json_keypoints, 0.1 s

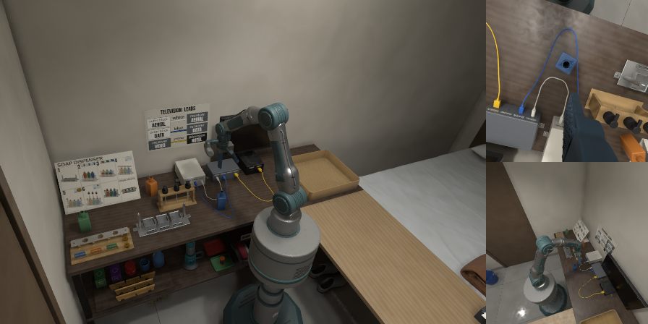R 518 87 310, 0 2 -100, 15 99 2, 90. Base. Camera -753 919 1454, 64 -50 -59, -55 -83 10
{"arm": {"points": [518.0, 85.2, 430.4, 510.1, 32.9, 309.6, 526.6, 141.2, 311.3]}, "base": [0.0, 0.0, 0.000]}

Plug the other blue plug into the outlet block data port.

{"arm": {"points": [509.5, 83.5, 438.9, 500.1, 28.8, 319.1, 516.7, 137.5, 318.7]}}
